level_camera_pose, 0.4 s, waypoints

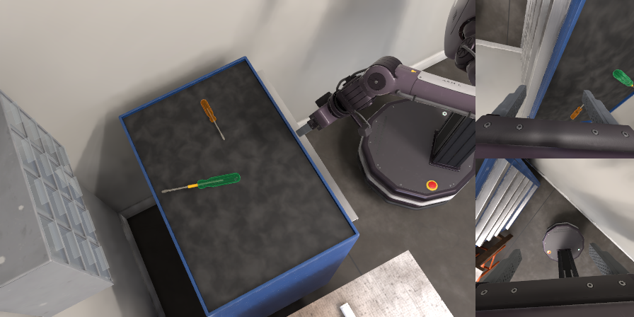R 223 930 929, 0 100 0, 31 0 95, 110. L 103 1087 570, -45 89 11, -71 -28 -65, 91. Camera 2159, -9 91 40, 100 10 0
R556732482500600500531500595110 L526772392455589511429472435091

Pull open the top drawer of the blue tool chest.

L520784403437575522427452452086
